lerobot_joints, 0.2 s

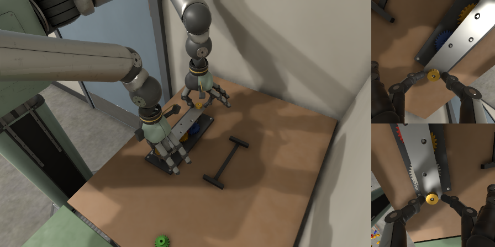R joints 114 -20 -124 83 -50 27 -155, 455 158 927, 0 0 -100, 99 -16 0, 32, tips 0 -26 145, 23 102 129, 0 23 147, -23 101 131. L joints 108 67 -117 111 -79 3 166, 457 394 927, -1 1 -100, -83 -55 0, 32, tips 0 26 145, 23 -102 129, 0 -24 147, -23 -102 129. Torso joints 745. Base. Camera 783 -139 1527, -39 53 -75, 83 55 -5
{"right_j1.pos": 114.3, "right_j2.pos": -20.1, "right_j3.pos": -123.6, "right_j4.pos": 82.5, "right_j5.pos": -50.2, "right_j6.pos": 27.2, "right_j7.pos": -154.9, "right_grip.pos": 25, "right_thumb_x.pos": 0.0, "right_thumb_y.pos": -26.0, "right_thumb_z.pos": 145.2, "right_index_x.pos": 23.0, "right_index_y.pos": 102.3, "right_index_z.pos": 129.1, "right_middle_x.pos": 0.0, "right_middle_y.pos": 23.5, "right_middle_z.pos": 146.8, "right_ring_x.pos": -23.0, "right_ring_y.pos": 101.0, "right_ring_z.pos": 130.7, "left_j1.pos": 107.9, "left_j2.pos": 67.2, "left_j3.pos": -116.7, "left_j4.pos": 110.8, "left_j5.pos": -78.6, "left_j6.pos": 2.5, "left_j7.pos": 165.7, "left_grip.pos": 25, "left_thumb_x.pos": 0.0, "left_thumb_y.pos": 25.8, "left_thumb_z.pos": 145.0, "left_index_x.pos": 23.0, "left_index_y.pos": -102.4, "left_index_z.pos": 128.8, "left_middle_x.pos": 0.0, "left_middle_y.pos": -23.7, "left_middle_z.pos": 146.6, "left_ring_x.pos": -23.0, "left_ring_y.pos": -102.4, "left_ring_z.pos": 129.0, "t1.pos": 745.3, "forward.pos": 0.0, "left.pos": 0.0, "turn_left.pos": 0.0}

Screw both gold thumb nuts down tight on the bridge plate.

{"right_j1.pos": 114.3, "right_j2.pos": -20.1, "right_j3.pos": -123.5, "right_j4.pos": 82.5, "right_j5.pos": -50.3, "right_j6.pos": 27.2, "right_j7.pos": -154.4, "right_grip.pos": 19, "right_thumb_x.pos": 0.0, "right_thumb_y.pos": -20.0, "right_thumb_z.pos": 145.2, "right_index_x.pos": 23.0, "right_index_y.pos": 102.3, "right_index_z.pos": 129.0, "right_middle_x.pos": 0.0, "right_middle_y.pos": 18.5, "right_middle_z.pos": 146.8, "right_ring_x.pos": -23.0, "right_ring_y.pos": 102.9, "right_ring_z.pos": 128.8, "left_j1.pos": 107.9, "left_j2.pos": 67.2, "left_j3.pos": -116.7, "left_j4.pos": 110.6, "left_j5.pos": -78.6, "left_j6.pos": 2.6, "left_j7.pos": 165.1, "left_grip.pos": 20, "left_thumb_x.pos": 0.0, "left_thumb_y.pos": 20.8, "left_thumb_z.pos": 145.0, "left_index_x.pos": 23.0, "left_index_y.pos": -102.5, "left_index_z.pos": 128.8, "left_middle_x.pos": 0.0, "left_middle_y.pos": -18.7, "left_middle_z.pos": 146.6, "left_ring_x.pos": -23.0, "left_ring_y.pos": -102.4, "left_ring_z.pos": 129.0, "t1.pos": 745.3, "forward.pos": 0.1, "left.pos": 0.0, "turn_left.pos": 0.0}
